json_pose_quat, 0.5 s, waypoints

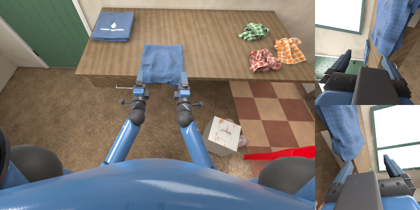R 557 -110 886, 100 0 -7, 7 0 100, 94. L 557 106 886, 100 0 -7, -7 0 -100, 94. Base. Camera 95 3 1472, 47 2 -88, 4 -100 0
{"right": {"position": [0.557, -0.110, 0.886], "rotation": [0.482, 0.517, 0.518, 0.481], "gripper": 0.094}, "left": {"position": [0.557, 0.106, 0.886], "rotation": [0.483, -0.516, 0.518, -0.482], "gripper": 0.094}, "base": [0.000, 0.000, 0.000]}

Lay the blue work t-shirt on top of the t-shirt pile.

{"right": {"position": [0.566, -0.109, 0.790]}, "left": {"position": [0.566, 0.106, 0.790]}}
